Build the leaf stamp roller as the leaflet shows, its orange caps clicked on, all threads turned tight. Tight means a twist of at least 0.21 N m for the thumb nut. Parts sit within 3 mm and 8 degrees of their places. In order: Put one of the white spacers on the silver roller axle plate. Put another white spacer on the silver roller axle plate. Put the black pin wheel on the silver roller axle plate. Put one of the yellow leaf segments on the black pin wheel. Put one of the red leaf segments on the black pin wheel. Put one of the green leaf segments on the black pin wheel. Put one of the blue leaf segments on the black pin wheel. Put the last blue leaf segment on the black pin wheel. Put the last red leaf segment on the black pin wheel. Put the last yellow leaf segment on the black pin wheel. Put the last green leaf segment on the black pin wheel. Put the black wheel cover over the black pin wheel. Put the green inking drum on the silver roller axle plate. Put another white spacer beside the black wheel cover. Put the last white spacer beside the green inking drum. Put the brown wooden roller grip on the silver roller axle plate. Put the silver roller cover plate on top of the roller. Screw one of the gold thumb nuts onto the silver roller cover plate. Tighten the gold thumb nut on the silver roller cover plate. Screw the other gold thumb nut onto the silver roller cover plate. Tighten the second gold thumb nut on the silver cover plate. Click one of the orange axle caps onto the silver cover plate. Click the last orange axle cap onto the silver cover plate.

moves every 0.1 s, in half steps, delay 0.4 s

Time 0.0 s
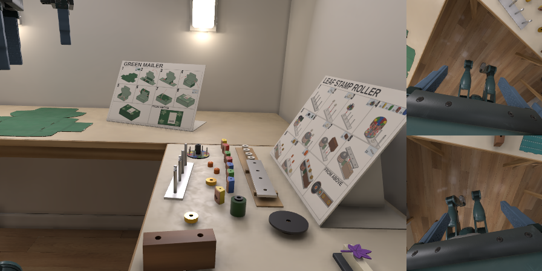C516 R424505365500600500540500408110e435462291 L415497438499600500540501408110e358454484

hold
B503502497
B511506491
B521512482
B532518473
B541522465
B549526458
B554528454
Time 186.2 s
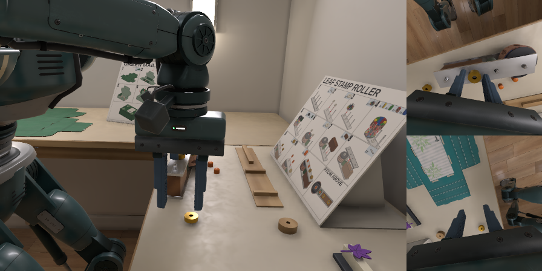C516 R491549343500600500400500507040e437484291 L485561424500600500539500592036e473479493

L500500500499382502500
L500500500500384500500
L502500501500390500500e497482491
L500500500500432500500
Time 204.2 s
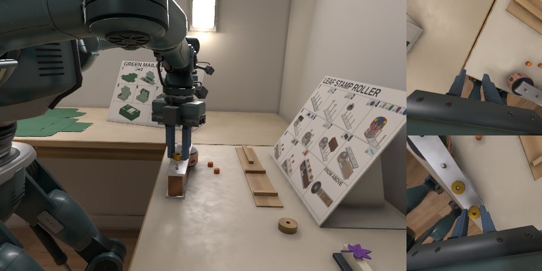C516 R485557410500600500593500463025e476484337 L485549498500600500524500403036e428487546

R503510499
R500510500
R499508502
R500508500
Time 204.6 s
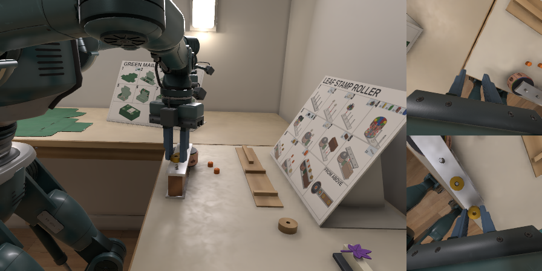C516 R484557408500600500593500463025e476484335 L485549498500600500524500403036e428487546

R500510500
hold
R500502500
hold
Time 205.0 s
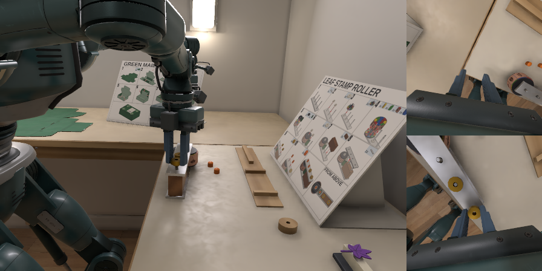C516 R484559408500600500593500463025e476485335 L485549498500600500524500403036e428487546

hold
R500502500501520498500
R500502500501558498500
R500502500500586500500
R500500500500594500500
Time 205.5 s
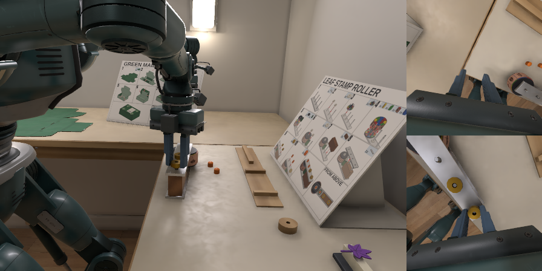C516 R484561408500600500593500463025e476486335 L485549498500600500524500403036e428487546

R500502500501594498500
R500502500501596498500
R500500500500598500500
R500502500500598500500
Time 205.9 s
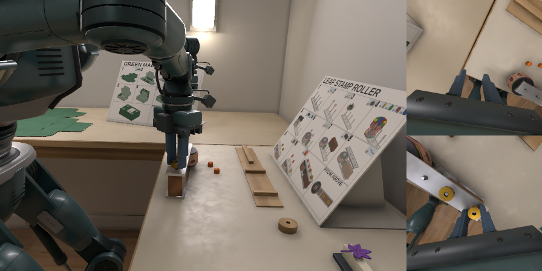C516 R484561408500600500567500426025e476486335 L485549498500600500524500403036e428487546

R500502500501594498500
R500502500500594500500
R500500500500596500500
R500502500501596498500
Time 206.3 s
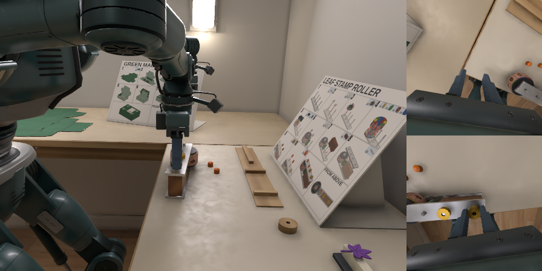C516 R484561408500600500502500400025e476486335 L485549498500600500524500403036e428487546

R500502500500596500500
R500502500500594500500
R500502500501596498500
R500500500501598498500
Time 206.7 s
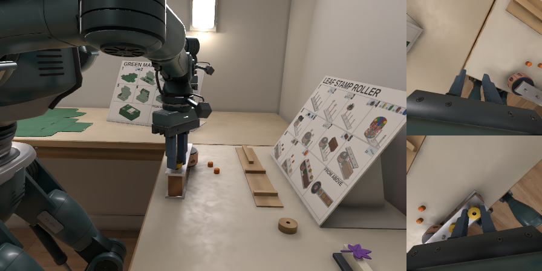C516 R484561408500600500437500423025e476487335 L485549498500600500524500403036e428487546

R500500500500596500500
R500500500500596500500
R500502500499596497500
R500502500499596497500
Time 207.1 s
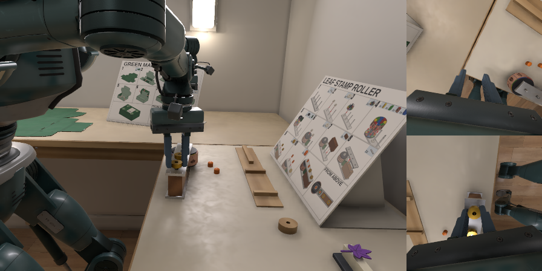C516 R484561408500600500402500482025e476487335 L485549498500600500524500403036e428487546

R500500500500596500500
R500502500500596500500
R500502500500596500500
R500500500498596499500
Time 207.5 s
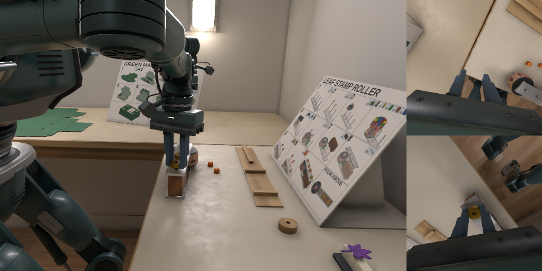C516 R484561408500600500414500551025e476487335 L485549498500600500524500403036e428487546

R500500500498596499500
R500502500501594498500
R500502500500596500500
R500502500500596500500
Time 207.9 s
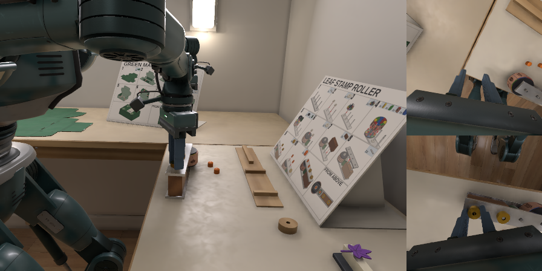C516 R484561408499600501468499595025e476488334 L485549498500600500524500403036e428487546

R500502500500596500500
R500500500500598500500
R500500500500596500500
R500502500500594500500
